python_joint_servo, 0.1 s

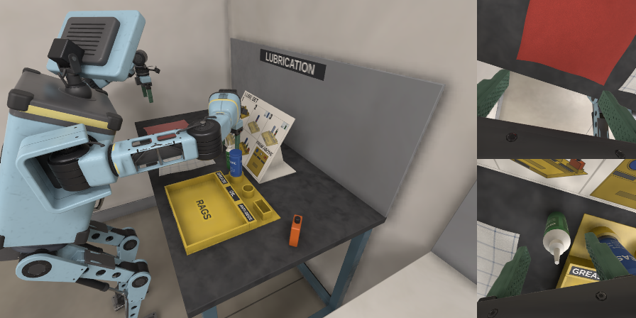R joints 121 18 -87 70 -89 94 -149, 604 -100 121, 0 0 -100, 37 -93 0, 68. L joints 106 79 -53 104 94 -115 26, 422 481 212, -1 0 -100, 0 -100 0, 110. Torso joints 381. Base. Camera 148 -901 629, 45 72 -53, 84 -54 -1
right.servo_j([2.117, 0.312, -1.521, 1.230, -1.554, 1.644, -2.605])
right.gripper.move(0.068)
left.servo_j([1.857, 1.374, -0.924, 1.819, 1.640, -2.008, 0.446])
left.gripper.move(0.110)
torso.move(0.381)
base.move(0.000, 0.000, 0.000)

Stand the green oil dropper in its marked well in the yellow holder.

right.servo_j([2.070, 0.316, -1.540, 1.240, -1.586, 1.596, -2.602])
